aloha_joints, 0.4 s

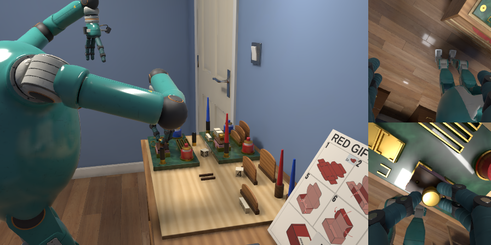R joints 63 45 -51 108 73 -101 150, 420 -139 95, 0 0 -100, 14 -99 0, 20, tips 0 -19 145, 12 18 146, -12 18 146. L joints 97 79 -50 112 -63 112 -27, 358 254 383, 0 -1 -100, 0 -100 1, 126, tips 0 75 145, 12 -74 147, -12 -74 147. Torso joints 485. Base. Camera -181 -1047 507, 59 75 -31, 78 -62 -3
[1.691, 1.371, -0.867, 1.947, -1.098, 1.949, -0.472, 1.00, 0.000, 0.075, 0.145, 0.012, -0.074, 0.147, -0.012, -0.074, 0.147, 1.102, 0.794, -0.889, 1.879, 1.268, -1.762, 2.612, 0.16, 0.000, -0.019, 0.145, 0.012, 0.018, 0.146, -0.012, 0.018, 0.146, 0.485, 0.000, 0.000, 0.000]

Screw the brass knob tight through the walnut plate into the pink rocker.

[1.691, 1.371, -0.867, 1.947, -1.099, 1.949, -0.472, 1.00, 0.000, 0.075, 0.145, 0.012, -0.074, 0.147, -0.012, -0.074, 0.147, 1.151, 0.838, -0.966, 1.893, 1.311, -1.694, 1.747, 0.21, 0.000, -0.023, 0.145, 0.012, 0.022, 0.146, -0.012, 0.021, 0.146, 0.485, 0.000, 0.000, 0.000]
